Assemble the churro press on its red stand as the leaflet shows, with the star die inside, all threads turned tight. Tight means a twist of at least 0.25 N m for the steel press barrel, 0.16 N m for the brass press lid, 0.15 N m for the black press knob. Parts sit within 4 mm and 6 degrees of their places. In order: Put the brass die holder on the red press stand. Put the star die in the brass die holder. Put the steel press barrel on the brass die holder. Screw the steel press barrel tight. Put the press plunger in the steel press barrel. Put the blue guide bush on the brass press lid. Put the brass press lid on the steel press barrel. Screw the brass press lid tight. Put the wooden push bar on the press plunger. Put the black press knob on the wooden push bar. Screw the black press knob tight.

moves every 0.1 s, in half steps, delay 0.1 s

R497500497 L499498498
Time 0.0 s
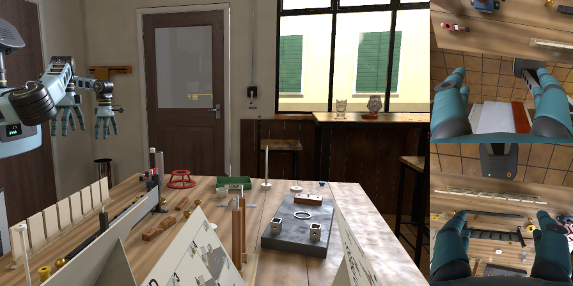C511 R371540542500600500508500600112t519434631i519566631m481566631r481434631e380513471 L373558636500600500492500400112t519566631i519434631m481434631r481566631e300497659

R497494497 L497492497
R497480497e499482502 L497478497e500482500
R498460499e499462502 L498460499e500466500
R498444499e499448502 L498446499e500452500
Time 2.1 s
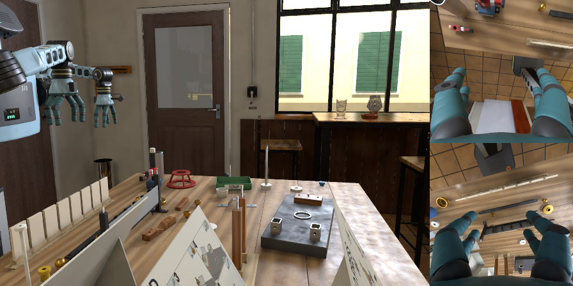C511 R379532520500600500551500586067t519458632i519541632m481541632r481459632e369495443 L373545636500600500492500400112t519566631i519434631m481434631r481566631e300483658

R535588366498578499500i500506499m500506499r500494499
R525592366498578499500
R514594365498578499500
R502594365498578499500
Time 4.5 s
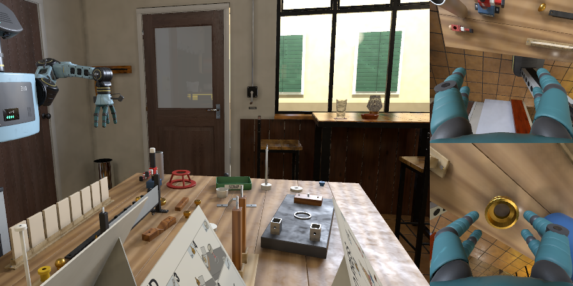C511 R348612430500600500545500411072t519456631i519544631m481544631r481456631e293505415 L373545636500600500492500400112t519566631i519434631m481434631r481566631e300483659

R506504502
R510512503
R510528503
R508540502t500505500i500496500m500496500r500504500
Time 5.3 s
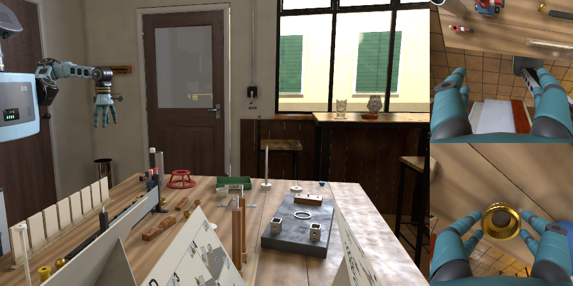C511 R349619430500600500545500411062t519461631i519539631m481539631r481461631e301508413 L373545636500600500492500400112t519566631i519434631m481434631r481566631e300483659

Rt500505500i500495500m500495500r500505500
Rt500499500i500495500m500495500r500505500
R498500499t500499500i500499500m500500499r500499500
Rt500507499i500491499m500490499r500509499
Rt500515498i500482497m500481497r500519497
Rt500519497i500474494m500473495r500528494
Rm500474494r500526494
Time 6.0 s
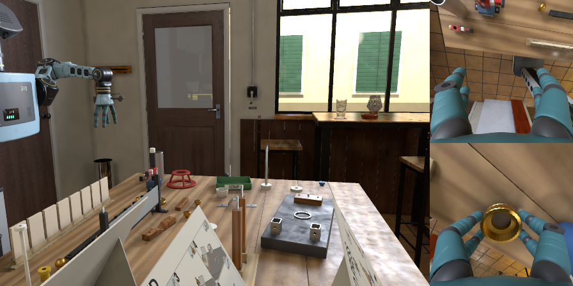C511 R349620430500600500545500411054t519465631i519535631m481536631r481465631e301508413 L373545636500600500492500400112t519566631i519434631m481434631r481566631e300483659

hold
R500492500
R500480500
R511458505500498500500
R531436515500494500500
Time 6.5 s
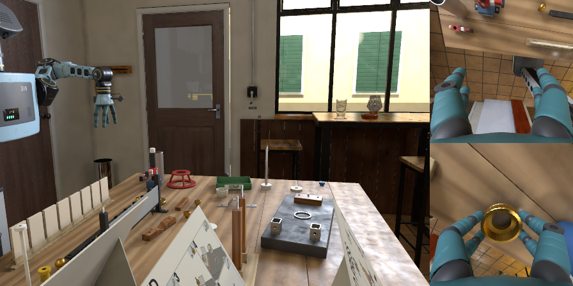C511 R350617430500600500545500411054t519465631i519535631m481536631r481465631e299507413 L373545636500600500492500400112t519566631i519434631m481434631r481566631e300483659

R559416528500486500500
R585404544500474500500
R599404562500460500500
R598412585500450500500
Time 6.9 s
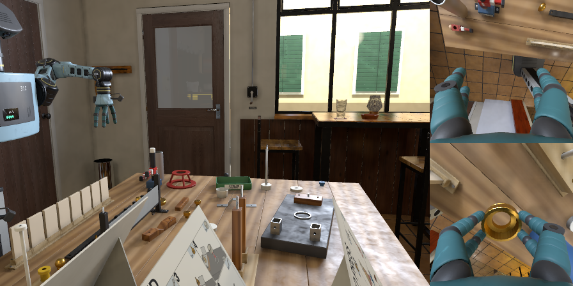C511 R361603436500600500556500417027t519477629i519520629m481520628r481480629e301507413 L372545636500600500492500400112t519566631i519434631m481434631r481566631e300483659

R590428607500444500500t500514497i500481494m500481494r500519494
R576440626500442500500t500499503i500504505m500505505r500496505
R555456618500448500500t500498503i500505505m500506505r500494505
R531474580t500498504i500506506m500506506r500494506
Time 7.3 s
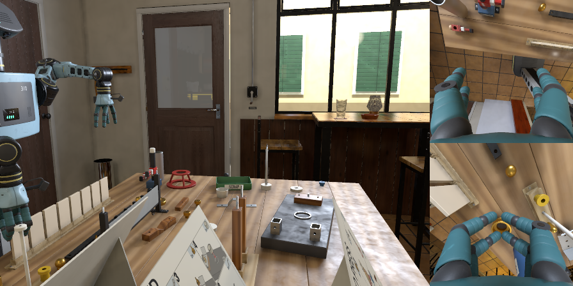C511 R375592454500600499579500438014t519482630i519512629m481513629r481488629e317512412 L373545636500600500492500400112t519566631i519434631m481434631r481566631e300483659

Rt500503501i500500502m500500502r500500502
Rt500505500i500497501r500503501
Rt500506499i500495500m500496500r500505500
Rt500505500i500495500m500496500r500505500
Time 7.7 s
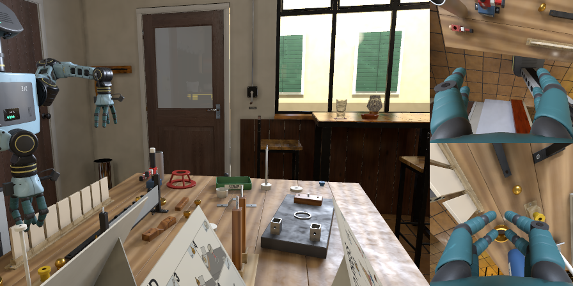C511 R377591459500600499583500444009t519486631i519512631m481513631r481488631e321513413 L373545636500600500492500400112t519566631i519434631m481434631r481566631e300483659

Rt500505500i500495500m500496500r500505500
Rt500504500i500495500m500496500r500505500
R498496499500502500500t500493500i500509500m500508500r500491500
R493488494500510500500t500479500i500523500m500521500r500478500
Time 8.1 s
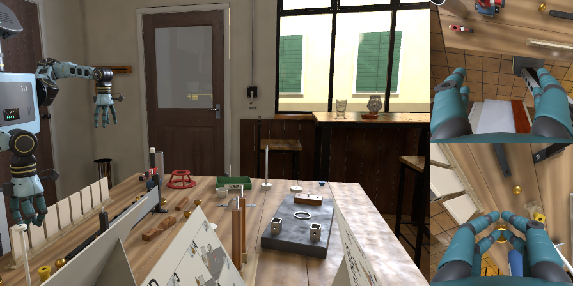C511 R377591459500600500583500444002t519490631i519508631m481510631r481492631e321513413 L373545636500600500492500400112t519566631i519434631m481434631r481566631e300483659

R488478484500520500500t500468500i500534500m500532500r500466500
R470472460500534500500t500473500i500530500m500528500r500471500
R454474435500546500500
R441490416500554500500
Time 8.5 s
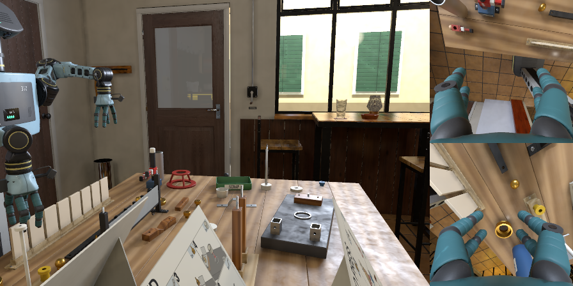C511 R373587454500600500572500431066t519458631i519540632m481540631r481460632e313510412 L373545636500600500492500400112t519566631i519434631m481434631r481566631e300483659

R438514413500556500500m500504500
R444552421500556500500
R456584437499556502500
R469604456498556501500
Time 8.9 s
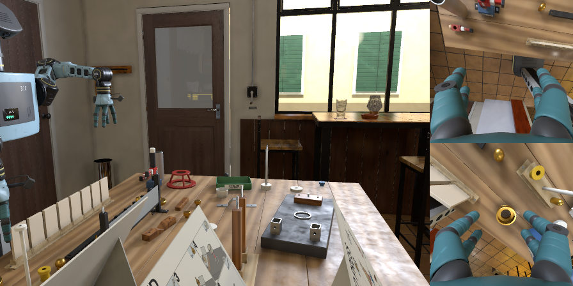C511 R364594441500600500547500412071t519456631i519544631m481544631r481457631e301506413 L372545636500600500492500400112t519566631i519434631m481434631r481566631e300483659

R483606474498554501500
R489586486498546499500
R493562494500536500500
R496534499501522498500
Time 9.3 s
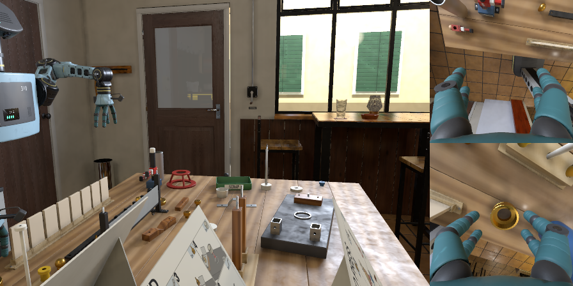C511 R362609437499600500521500402072t519456631i519544631m481544631r481457631e306509412 L373545636500600500492500400112t519566631i519434631m481434631r481566631e300483659

hold
hold
hold
hold
R495502496
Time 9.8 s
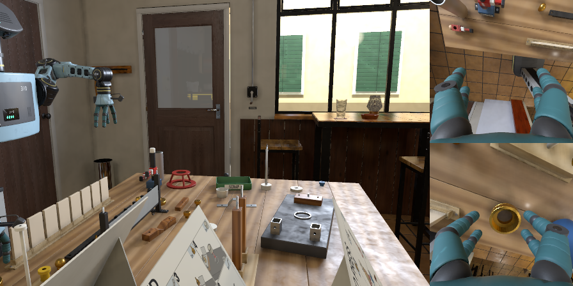C511 R362611437500600500516500401072t519456631i519544631m481544631r481457631e307509412 L373545636500600500492500400112t519566631i519434631m481434631r481566631e300483659

R492506491
R487514488
R486522485
R487534488
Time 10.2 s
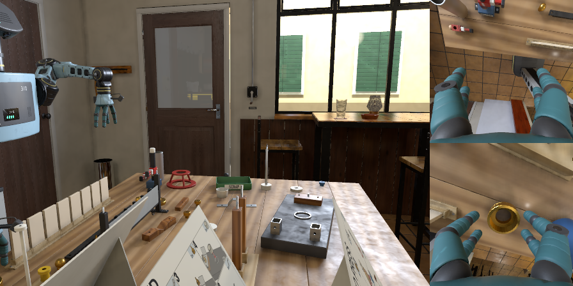C511 R360613436500600500516500401072t519456631i519544631m481544631r481457631e306509412 L373545636500600500492500400112t519566631i519434631m481434631r481566631e300483659

R492542493t500504500i500496500m500496500r500504500
R497538497
R498528499t500505500m500495500r500504500
Rt500505500i500496500m500495500r500505500
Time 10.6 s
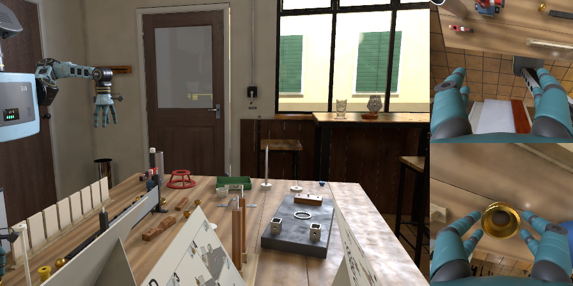C511 R360619435499600500516500401065t519460631i519541631m481541631r481460631e309511412 L373545636500600500492500400112t519566631i519434631m481434631r481566631e300483659

Rt500505500i500496500m500495500
R498502499t500505500i500496500m500495500r500505500
Rt500499500i500495500m500495500r500505500
Rm500500499r500505500
R500500500t500504499i500496499m500495499r500505499
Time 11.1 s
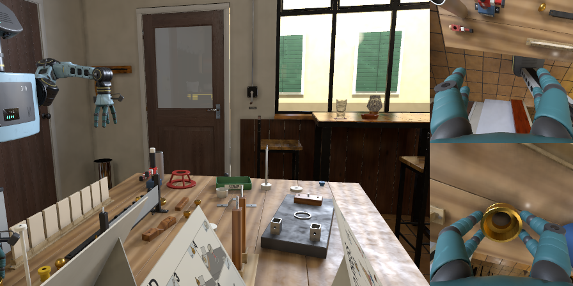C511 R359620435500600500516500401059t519462631i519537631m481537631r481464631e310512412 L373545636500600500492500400112t519566631i519434631m481434631r481566631e300483659

Rt500512499i500487498m500486498r500514498
Rt500518497i500477496m500476496r500524495
Rt500518497i500475495m500474495r500526494
Ri500475494m500474494
R500492500t499523495i500467490m500466490r500533490
R500478500t499524494i500465489m500464489r500535488
R498450499i500464489r500536488
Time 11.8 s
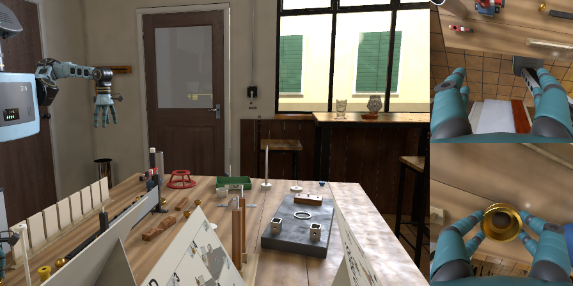C511 R360619435500600500516500401054t519465631i519535631m481535631r481466631e309511412 L373545636500600500492500400112t519566631i519434631m481434631r481566631e300483659

R498418499500496500500m500464488
R502394509500490500500e444474505
R511388518500480500500e452478509
R533394543500472500500e487496502
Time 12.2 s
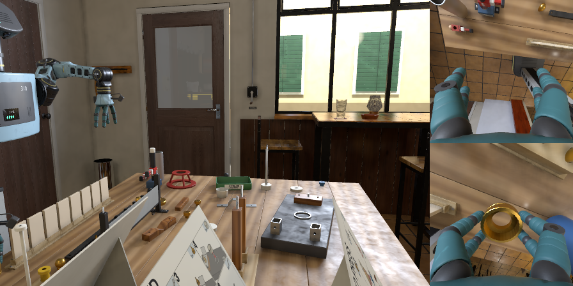C511 R360604435500600500521500402054t519466631i519535631m481535631r481466631e301507413 L373545636500600500492500400112t519566631i519434631m481434631r481566631e300483659

R558410571500466500500
R582426599500462500500
R595440617499460502500
R595448630500458500500
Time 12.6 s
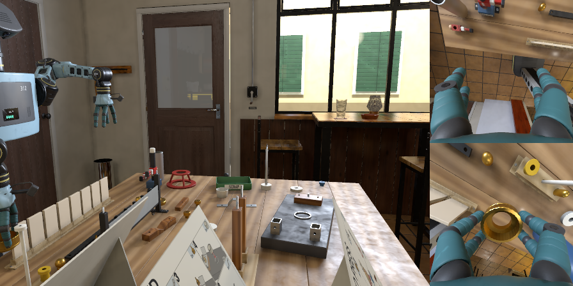C511 R372591449500600499540500408054t519466631i519535631m481535631r481466631e311510412 L372545636500600500492500400112t519566631i519434631m481434631r481566631e300483659

R586450640500458500500
R571452648501458498500
R555452656501460498500e651518548
R534456662502460501500
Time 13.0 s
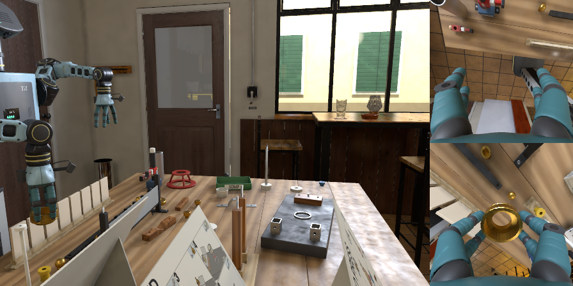C511 R385584473499600499561499421054t519466631i519535631m481535631r481466631e336515416 L373545636500600500492500400112t519566631i519434631m481434631r481566631e300483659

R515460665502460501500
R493470667502458501500
R475478666501458498500
R464484658501460498500
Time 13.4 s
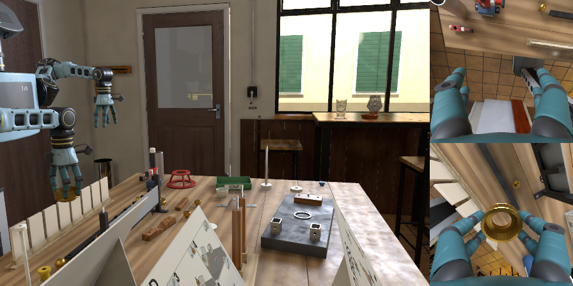C511 R386579500499600499578500437054t519466631i519535631m481535631r481466631e358517430 L373545636500600500492500400112t519566631i519434631m481434631r481566631e300483658

R458488644502462499500e590510605
R461492618502468499500e569506593
R469496585502474501500e546504570
R479498552502484501500e526506545
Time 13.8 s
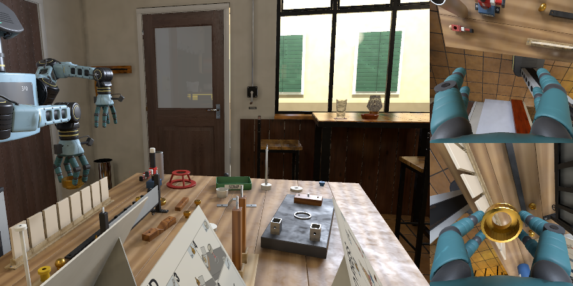C511 R380577521500600498588499453054t519466631i519535631m481535631r481466631e371519446 L373545636500600500492500400112t519566631i519434631m481434631r481566631e300483658

Re512502522
hold
hold
hold
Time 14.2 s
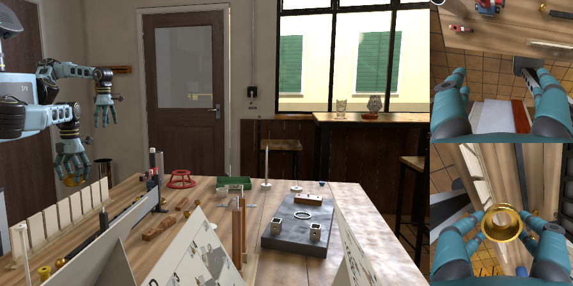C511 R379577524500600499590500456054t519466631i519535631m481535631r481466631e373519449 L373545636500600500492500400112t519566631i519434631m481434631r481566631e300483658

hold
hold
hold
R497496497
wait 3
R496498499
B499502499
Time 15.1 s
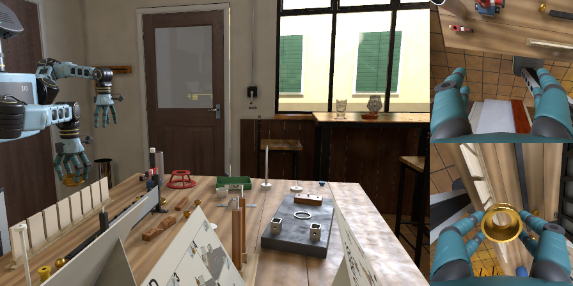C511 R379577524500600499590500456054t519466631i519535631m481535631r481466631e372519449 L373545636500600500492500400112t519566631i519434631m481434631r481566631e300483658

B498506497
B496510494
B495514492
B493518490
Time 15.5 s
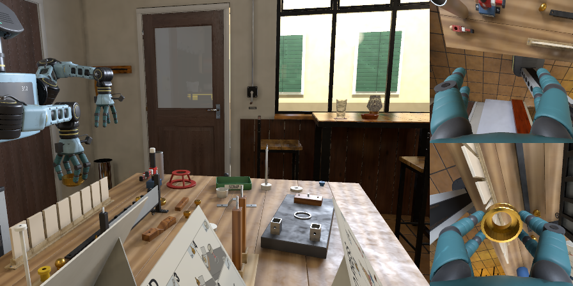C511 R378577526500600499589500455054t519466631i519535631m481535631r481466631e370519451 L373545638500600500491500400112t519566631i519434631m481434631r481566631e300483662

B492522488
B490526486
B489530484
B487534481
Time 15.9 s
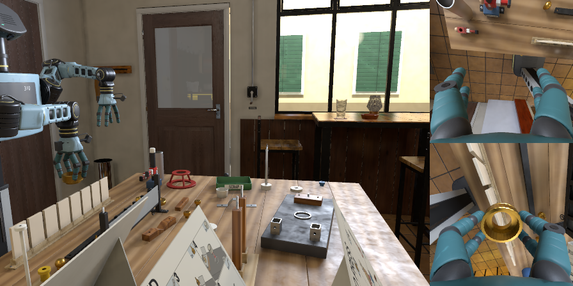C511 R374577534500600499588500452054t519466631i519535631m481535631r481466631e363519460 L374545645500600500487500401112t519566631i519434631m481434631r481566631e302483674

B486538479
B485541478
Ri501464488m501463488r501535488 B485544476
B483547474
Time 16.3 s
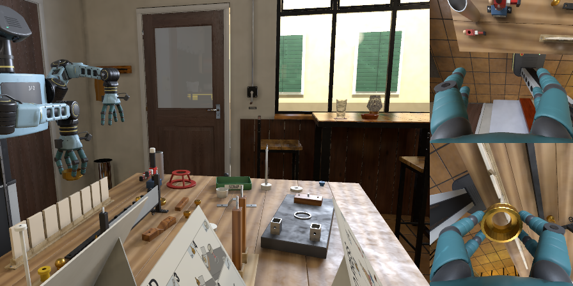C511 R369577546500600499584500446054t519466631i519535631m481535631r481466631e353519474 L376545658500600500481500402112t519566631i519434631m481434631r481566631e307483691

B482550472
B481553471
B480556470
B480558469
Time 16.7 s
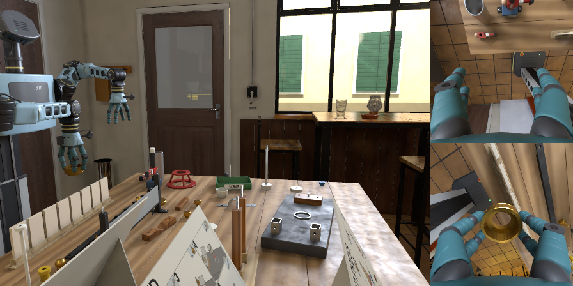C511 R363577563500600499580500439054t519466631i519535631m481535631r481466631e341519493 L380545674500600500473500404112t519566631i519434631m481434631r481566631e314483713

B479560467
B478562466
B477563465
B477565465
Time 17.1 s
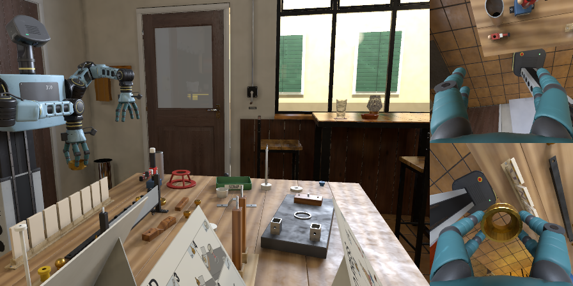C511 R359577584500600499573500432054t519466631i519535631m481535631r481466631e329519517 L386545692500600500463500407112t519566631i519434631m481434631r481566631e325483739

Ri501464488m501464488r501535488 B477566464
Ri501464488m501464488r501535488 B477567463
Ri501464488m501464488r501535488 B477568463
Ri501464488m501464488r501535488 B476568463
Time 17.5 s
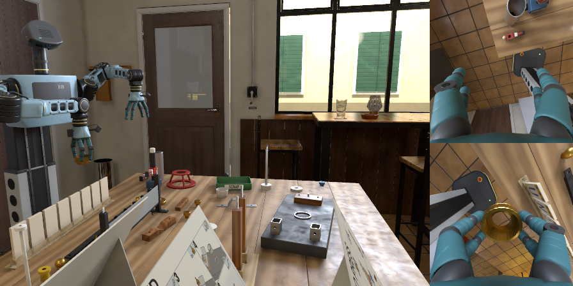C511 R356577607500600499565500424054t519466631i519535631m481535631r481466631e319519543 L395545712500600500453500412112t519566631i519434631m481434631r481566631e339483765

Ri501464488m501464488r501535488 B476568463
Ri501464488m501464488r501535488 B476568463
Ri501464488m501464488r501535488 B477568463
Ri501464488m501464488r501535488 B477568463
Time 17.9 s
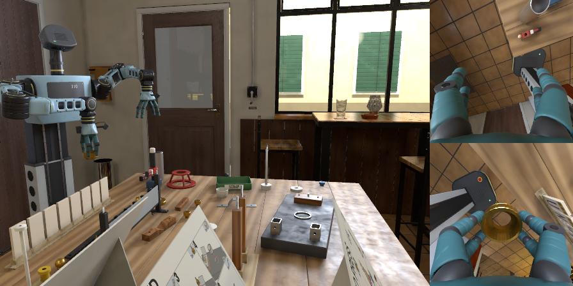C511 R356577630499600500556500417054t519466631i519535631m481535631r481466631e312519572 L406545730500600500444500417112t519566631i519434631m481434631r481566631e357483789

R499496504i501464488m501463488r501535488 B477566464
Ri501464488m501464488r501535488 B477565465
Ri501464488m501464488r501535488 B478563465
Ri501464488m501464488r501535488 B478562466
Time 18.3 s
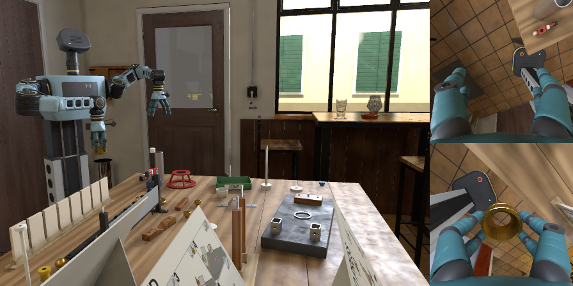C511 R358577654500600499547500412054t519466631i519535631m481535631r481466631e308519599 L419545748500600500435500424112t519566631i519434631m481434631r481566631e377483811

Ri501464488m501464488r501535488 B479560467
Ri501464488m501463488r501535488 B480558469
Ri502464488m502463488r502535488 B480555470
Ri502464488m502464488r502535488 B481553471
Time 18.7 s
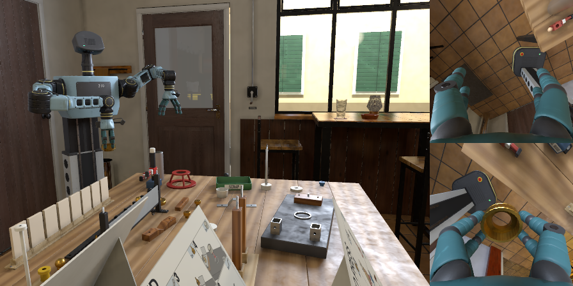C511 R364577674499600499538500408054t519466631i519535631m481535631r481466631e307519624 L434546761499600500428499431112t519566631i519434631m481434631r481566631e395483828

Ri502464488m502464488r502535488 B482550472
Ri502464488m502464488r502535488 B483547474
Ri502464488m502464488r502535488 B484543476
Ri502464488m502463488r502535488 B486540478
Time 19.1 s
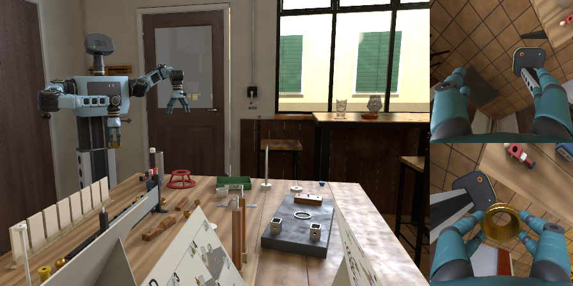C511 R367577690499600499530500405054t519466631i519535631m481535631r481466631e308519645 L444545772500600500422500437112t519566631i519434631m481434631r481566631e413483841

Ri502464488m502464488r502535488 B487537480
Ri502464488m502464488r502535488 B487534482
Ri502464488m502464488r502535488 B488530484
Ri502464488m502464488r502535488 B491526486
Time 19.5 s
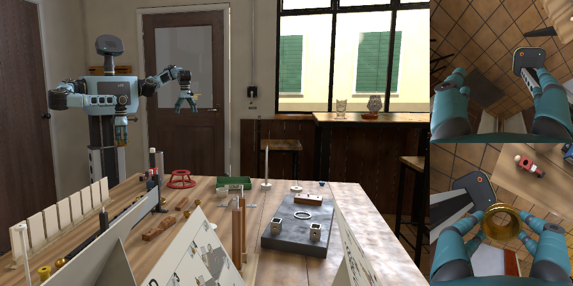C511 R372577702499600499525500403054t519466631i519535631m481535631r481466631e310519659 L454545779500600500419500442112t519566631i519434631m481434631r481566631e425483849

Ri502464488m502464488r502535488 B492522488
Ri502464488m502463488r502535488 B493518490
Ri502464488m502463488r502535488 B495514492
Ri502464488m502464488r502535488 B497509495
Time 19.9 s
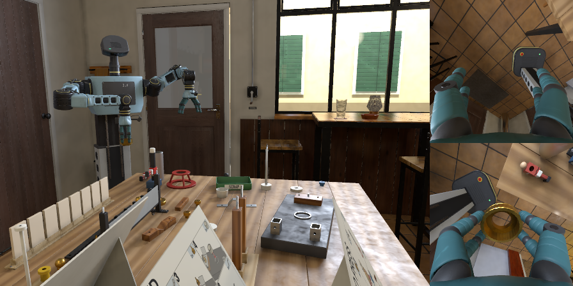C511 R375577708499600500521500402054t519466631i519535631m481535631r481466631e312519667 L460545782500600500417500444112t519566631i519434631m481434631r481566631e433483854

Ri502464488m502464488r502535488 B498505497
Ri502464488m502464488r502535488 B499503498
Ri502464488m502464488r502535488 B501505496
Ri502464488m502463488r502535488 B504510492
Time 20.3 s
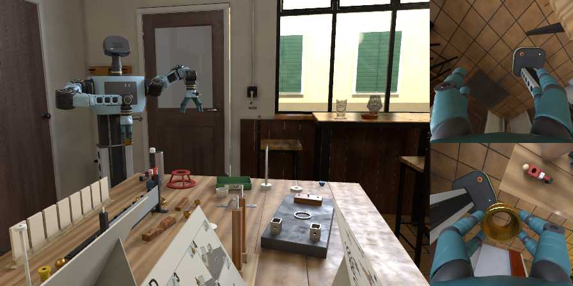C511 R376577710499600500520500402054t519466631i519535631m481535631r481466631e312519669 L461545783500600500416500445112t519566631i519434631m481434631r481566631e435483854

Ri502464488m502463488r502535488 B506516486
Ri502464488m502464488r502535488 B508523481
Ri502464488m502464488r502535488 B511529476
Ri502464488m502464488r502535488 B513535472
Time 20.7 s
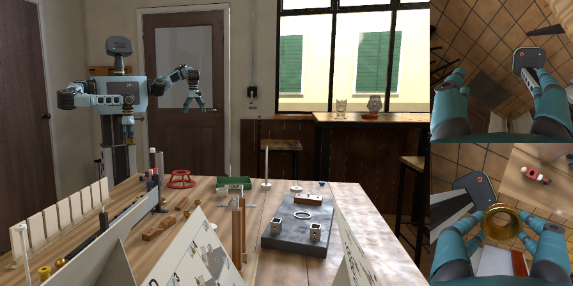C511 R380577710499600500516500401054t519466631i519535631m481535631r481466631e316519673 L468545779500600500414500449112t519566631i519434631m481434631r481566631e448483851

Ri502464488m502463488r502535488 B514539467
Ri502464488m502463488r502535488 B516544463
Ri502464488m502464488r502535488 B518548460
Ri502464488m502464488r502535487 B520552457
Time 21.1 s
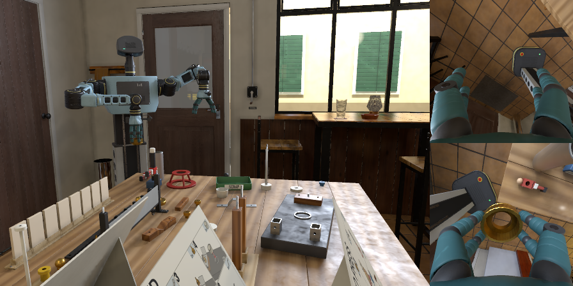C511 R391577710499600500506500400054t519466631i519535631m481535631r481466631e324519680 L486545770500600500409500458112t519566631i519434631m481434631r481566631e475483843

Ri502464488m502464488r502535487 B522556453
Ri502464488m502463488r502535488 B523559451
Ri502464488m502463488r502535488 B523560449
Ri502464488m502463488r502535488 B524562448
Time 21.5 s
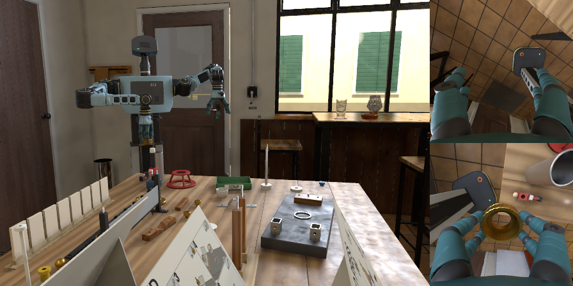C511 R407577709499600500491500400054t519466631i519535631m481535631r481466631e335519688 L509545754500600500404500472112t519566631i519434631m481434631r481566631e508483828

Ri502464488m502463488r502535488 B525563447
Ri502464488m502463488r502535488 B525563447
Ri502464488m502463488r502535488 B524563447
Ri502464488m502463488r502535488 B524563448
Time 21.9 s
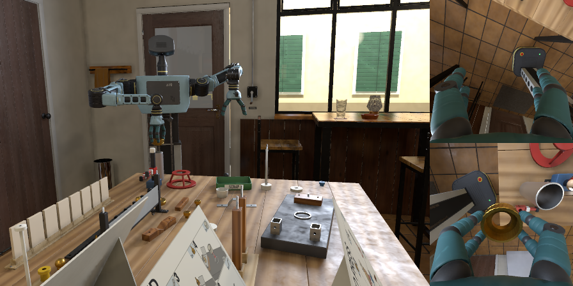C511 R423577704499600500476500403054t519466631i519535631m481535631r481466631e349519696 L531545733500600500401500487112t519566631i519434631m481434631r481566631e542483806

Ri502464488m502463488r502535488 B524561449
Ri502464488m502463488r502535488 B523559451
Ri502464488m502463488r502535488 B522557453
Ri502464488m502463488r502535488 B520553455
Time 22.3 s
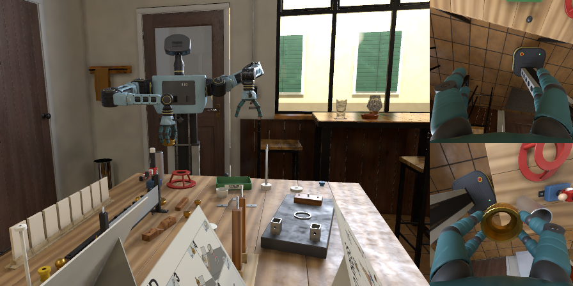C511 R438577698499600500461500408054t519466631i519535631m481535631r481466631e363519700 L549545709500600500400500502112t519566631i519434631m481434631r481566631e571483780

Ri502464488m502463488r502535488 B519549458
Ri502464488m502463488r502535488 B517545462
Ri502464488m502463488r502535488 B515541466
Ri502464488m502463488r502535488 B513536470
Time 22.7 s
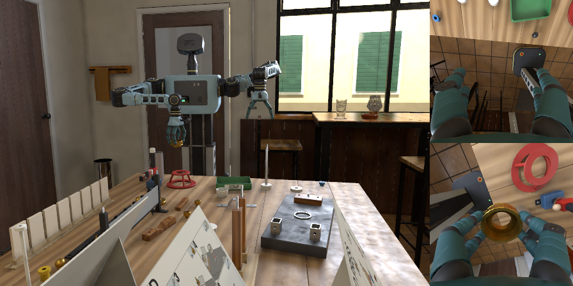C511 R449577691499600500450500413054t519466631i519535631m481535631r481466631e374519703 L561545689500600500401500515112t519566631i519434631m481434631r481566631e590483758

Ri502464488m502463488r502535488 B511531475
Ri502464488m502463488r502535488 B509525480
Ri502464488m502463488r502535488 B507519484
Ri502464488m502463488r502535488 B504513489
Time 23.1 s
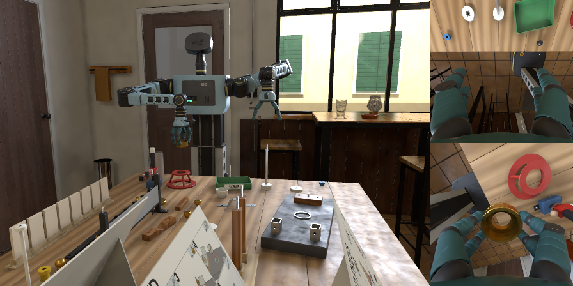C511 R455577686499600500444500417054t519466631i519535631m481535631r481466631e381519703 L567545676500600500402500522112t519566631i519434631m481434631r481566631e599483744

Ri502464488m502463488r502535488 B502507494
Ri503464488m502463488r502535488
Ri503464488m503463488r503535488
Ri503464488m503463488r503535488
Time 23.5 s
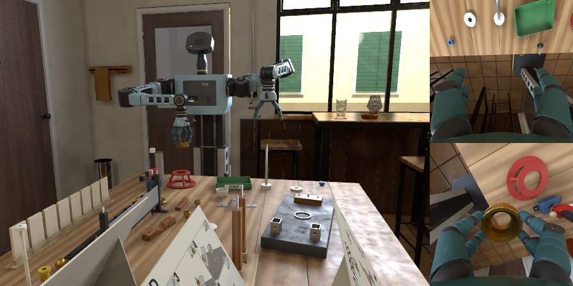C511 R455577685499600500443500418054t519466631i519535631m481535631r481466631e382519703 L566545674500600500403500523112t519566631i519434631m481434631r481566631e601483743

Ri503464488m503463488r503535488
Ri503464488m503463488r503535488
Ri503464488m503463488r503535488
Ri503464488m503463488r503535488
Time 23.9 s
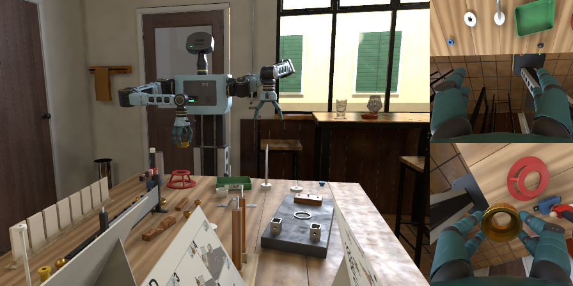C511 R455577685499600500443500418054t519466631i519535631m481535631r481466631e382519703 L567545674500600500403500523112t519566631i519434631m481434631r481566631e601483743

Ri503464488m503463488r503535488
Ri503464488m503463488r503535488
Ri503464488m503463488r503535488
Ri503464488m503463488r503535488
Ri503464488m503463488r503535488
Ri503464488m503463488r503535488
R503502497500504500500i503464488m503463488r503535488
R502508486500512500500i503464488m503463488r503535488
R503524468498522499500i503464488m503463488r503535488
R504540445498530499500i503464488m503463488r503535488
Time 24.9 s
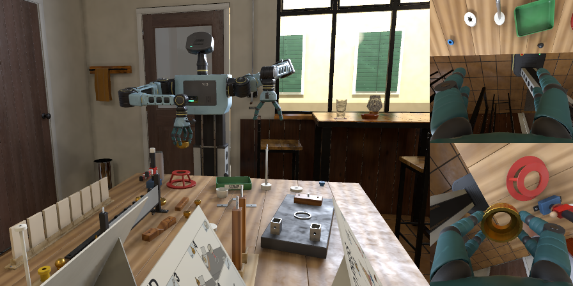C511 R455578684499600500440500420054t519466631i519535631m481535631r481466631e383520703 L567545674500600500403500523112t519566631i519434631m481434631r481566631e601483743

R505558420498534499500i503464488m503463488r503535488
R504572399500538500500i503464488m503463488r503535488
R504578393500540500500i503464488m503463488r503535488
R502574399498540499500i503464488m503463488r503535488
